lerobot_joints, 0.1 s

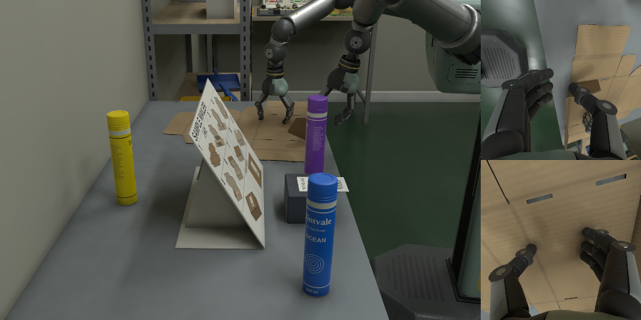R joints 102 6 -121 68 -66 22 -22, 619 -59 20, -1 0 -100, -100 8 1, 73, tips 0 -50 145, 23 41 146, 0 41 146, -23 40 146. L joints 126 40 -120 141 -67 -1 6, 415 175 117, 25 0 -97, 97 -1 25, 25, tips 0 22 145, 23 -20 146, 0 -20 146, -23 -21 147. Torso joints 653. Base. Camera 377 1672 624, 19 -89 -40, -98 -21 -1
{"right_j1.pos": 101.5, "right_j2.pos": 5.6, "right_j3.pos": -121.3, "right_j4.pos": 67.5, "right_j5.pos": -66.2, "right_j6.pos": 22.3, "right_j7.pos": -22.2, "right_grip.pos": 58, "right_thumb_x.pos": 0.0, "right_thumb_y.pos": -49.7, "right_thumb_z.pos": 144.9, "right_index_x.pos": 23.0, "right_index_y.pos": 41.2, "right_index_z.pos": 146.3, "right_middle_x.pos": 0.0, "right_middle_y.pos": 40.9, "right_middle_z.pos": 146.2, "right_ring_x.pos": -23.0, "right_ring_y.pos": 40.1, "right_ring_z.pos": 146.1, "left_j1.pos": 126.3, "left_j2.pos": 39.7, "left_j3.pos": -119.6, "left_j4.pos": 140.9, "left_j5.pos": -67.4, "left_j6.pos": -1.2, "left_j7.pos": 6.4, "left_grip.pos": 20, "left_thumb_x.pos": 0.0, "left_thumb_y.pos": 21.9, "left_thumb_z.pos": 145.2, "left_index_x.pos": 23.0, "left_index_y.pos": -20.5, "left_index_z.pos": 146.4, "left_middle_x.pos": 0.0, "left_middle_y.pos": -20.4, "left_middle_z.pos": 146.4, "left_ring_x.pos": -23.0, "left_ring_y.pos": -20.6, "left_ring_z.pos": 146.7, "t1.pos": 653.2, "forward.pos": 0.0, "left.pos": 0.0, "turn_left.pos": 0.0}

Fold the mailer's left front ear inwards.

{"right_j1.pos": 100.7, "right_j2.pos": 6.5, "right_j3.pos": -120.4, "right_j4.pos": 70.1, "right_j5.pos": -66.3, "right_j6.pos": 20.7, "right_j7.pos": -19.3, "right_grip.pos": 57, "right_thumb_x.pos": 0.0, "right_thumb_y.pos": -43.7, "right_thumb_z.pos": 144.9, "right_index_x.pos": 23.0, "right_index_y.pos": 44.3, "right_index_z.pos": 147.0, "right_middle_x.pos": 0.0, "right_middle_y.pos": 45.9, "right_middle_z.pos": 146.2, "right_ring_x.pos": -23.0, "right_ring_y.pos": 45.3, "right_ring_z.pos": 146.2, "left_j1.pos": 126.4, "left_j2.pos": 39.7, "left_j3.pos": -119.5, "left_j4.pos": 140.9, "left_j5.pos": -67.4, "left_j6.pos": -1.0, "left_j7.pos": 6.3, "left_grip.pos": 20, "left_thumb_x.pos": 0.0, "left_thumb_y.pos": 22.0, "left_thumb_z.pos": 145.1, "left_index_x.pos": 23.0, "left_index_y.pos": -20.0, "left_index_z.pos": 146.4, "left_middle_x.pos": 0.0, "left_middle_y.pos": -20.0, "left_middle_z.pos": 146.3, "left_ring_x.pos": -23.0, "left_ring_y.pos": -20.7, "left_ring_z.pos": 146.6, "t1.pos": 652.4, "forward.pos": 0.0, "left.pos": 0.1, "turn_left.pos": 0.0}
